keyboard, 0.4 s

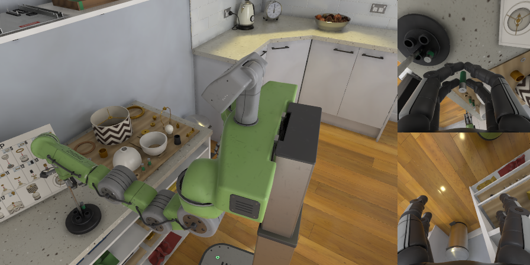R 144 1066 1202, 0 100 -1, -92 0 -38, 126, tips 18 -74 147, 18 74 147, -18 74 147, -18 -74 147. L -522 846 780, 10 97 21, -42 -15 89, 0, tips 18 7 146, 18 -6 146, -18 -14 147, -18 12 147. Base. Camera 1734, -2 61 79, 100 3 0

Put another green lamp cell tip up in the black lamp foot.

L> a25 f8 s54 i2 e18
